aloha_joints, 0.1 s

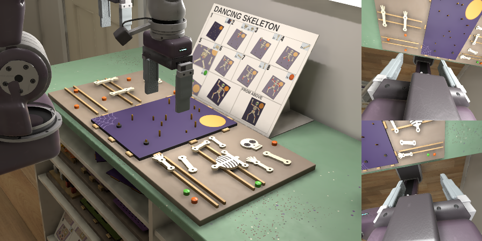R joints 16 -1 11 127 0 42 -16, 321 -263 239, 0 0 -100, 0 -100 0, 94. L joints -10 16 6 104 0 55 10, 431 124 268, 0 0 -100, 0 -100 0, 94. Torso joints 708. Base. Camera -163 -934 610, 55 70 -46, 80 -60 2
[-0.173, 0.272, 0.097, 1.811, 0.000, 0.962, 0.174, 1.00, 0.277, -0.014, 0.199, 2.217, 0.000, 0.740, -0.277, 1.00, 0.708, 0.000, 0.000, 0.000]

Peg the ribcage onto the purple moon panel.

[-0.175, 0.261, 0.098, 1.823, -0.001, 0.958, 0.175, 1.00, 0.280, -0.025, 0.199, 2.227, 0.001, 0.739, -0.280, 1.00, 0.708, 0.043, -0.006, -0.004]
